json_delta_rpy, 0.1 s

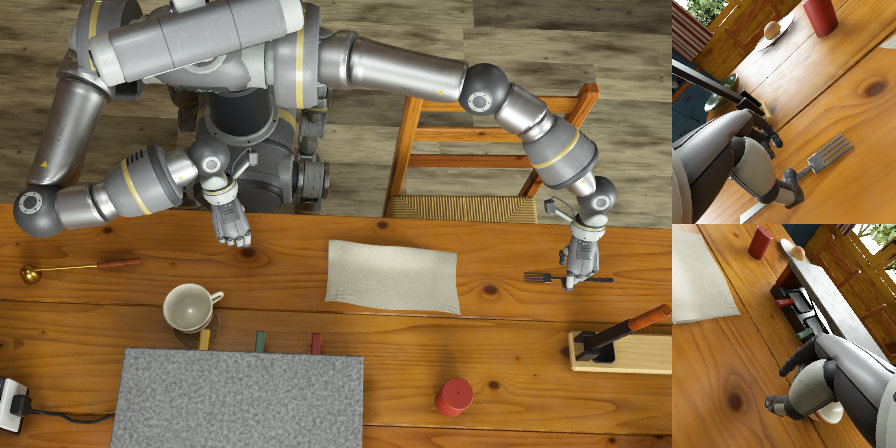R 510 73 133, -8 -3 -100, 91 40 -9, 16, tips 13 20 104, 13 59 105, 5 37 62, -8 33 55, -18 34 49. L 534 739 42, 0 -3 -100, -100 1 0, 18, tips 14 -18 90, 14 -61 91, 5 -37 62, -8 -34 56, -18 -32 50. Camera 1043 249 1384, -41 1 -91, -3 100 2

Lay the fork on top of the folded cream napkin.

{"left": {"position": {"x": -2.0, "y": 4.8, "z": -3.9}, "rotation": {"roll": 0.5, "pitch": 0.1, "yaw": 0.3}}}
